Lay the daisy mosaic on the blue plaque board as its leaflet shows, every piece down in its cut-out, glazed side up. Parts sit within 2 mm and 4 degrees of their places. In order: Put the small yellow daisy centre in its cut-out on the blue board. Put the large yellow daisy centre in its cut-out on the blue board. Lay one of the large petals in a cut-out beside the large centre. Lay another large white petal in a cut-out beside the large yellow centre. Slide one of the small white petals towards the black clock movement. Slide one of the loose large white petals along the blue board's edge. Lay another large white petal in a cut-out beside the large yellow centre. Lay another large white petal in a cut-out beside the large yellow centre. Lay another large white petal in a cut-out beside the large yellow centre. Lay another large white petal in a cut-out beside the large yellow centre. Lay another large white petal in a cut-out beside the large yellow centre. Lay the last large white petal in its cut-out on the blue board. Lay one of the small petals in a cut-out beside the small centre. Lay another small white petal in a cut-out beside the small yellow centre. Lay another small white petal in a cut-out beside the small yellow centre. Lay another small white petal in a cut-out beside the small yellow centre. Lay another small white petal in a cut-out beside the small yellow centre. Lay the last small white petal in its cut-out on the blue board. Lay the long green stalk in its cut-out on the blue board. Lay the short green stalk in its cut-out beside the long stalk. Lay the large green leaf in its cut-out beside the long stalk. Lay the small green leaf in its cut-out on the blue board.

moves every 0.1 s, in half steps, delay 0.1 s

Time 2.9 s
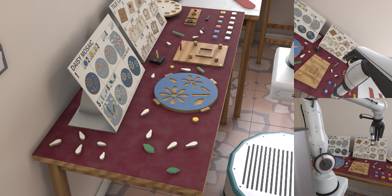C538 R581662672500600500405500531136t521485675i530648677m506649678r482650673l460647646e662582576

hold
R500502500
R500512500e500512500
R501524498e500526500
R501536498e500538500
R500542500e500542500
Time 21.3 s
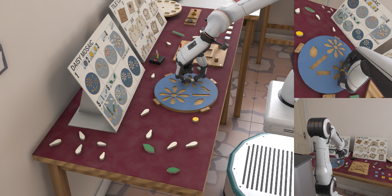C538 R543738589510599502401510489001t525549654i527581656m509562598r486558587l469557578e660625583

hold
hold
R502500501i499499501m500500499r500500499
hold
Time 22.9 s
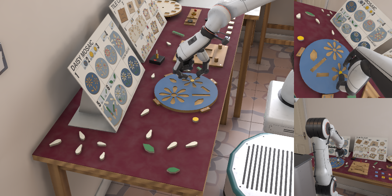C538 R543731585510599502401510488019t524538655i524594656m509562603r486558591l470555582e664626583

R497488411r500499502l500500502
R497496404500496500500r500499502
R498500402498496499500m500500501
R497500401498496499500
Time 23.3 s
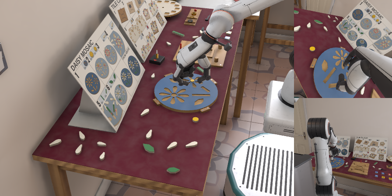C538 R542729569511599503402511486019t524538655i524595656m509562605r486557593l470555584e664626584

R497498404498496499500
R498502402498496499500
R497506404496496499500
R498512414496496499500
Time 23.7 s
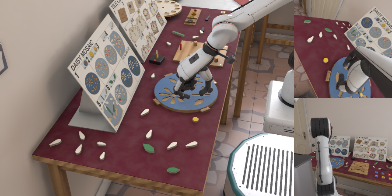C538 R542729547512599504402513483019t524538655i524595656m509562605r486557594l470555585e658625584

R499518427
R500526447498498499500
R499530466497498501500
R500528483
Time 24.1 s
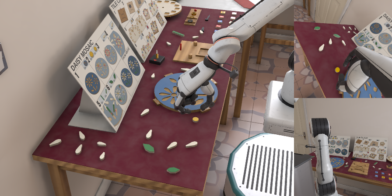C538 R541733531513599504403513481019t524538655i524595656m509562605r486557594l470555585e651626581

R502520497
R501508503
R501502503
hold
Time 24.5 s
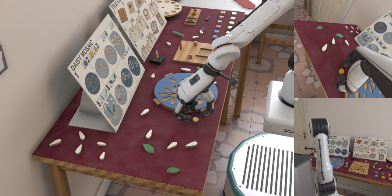C538 R541738529513599503403513481019t524538655i524595656m509562605r486557594l470555585e648626579

hold
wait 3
R501496503
hold
hold
